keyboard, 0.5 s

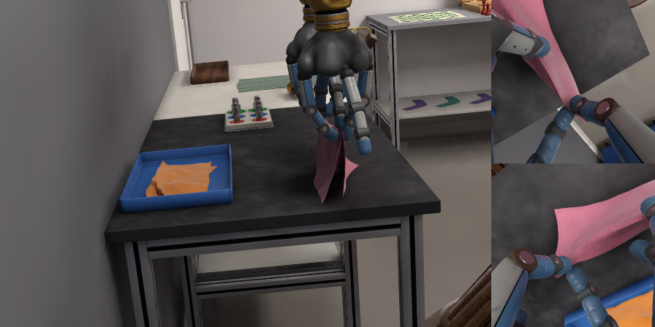R 123 332 1456, -4 100 0, -97 -4 -23, 0, tips 0 -16 176, 116 0 177, 0 2 173, -116 0 177. L 138 327 1257, 2 100 0, 98 -2 22, 0, tips 0 7 180, 116 0 177, -1 -12 178, -116 0 177. Base. Camera 1255, -3 28 96, 100 9 0

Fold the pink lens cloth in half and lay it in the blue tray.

R> a67 r37 w25 j1 L> a67 r37 w27 q1 j4
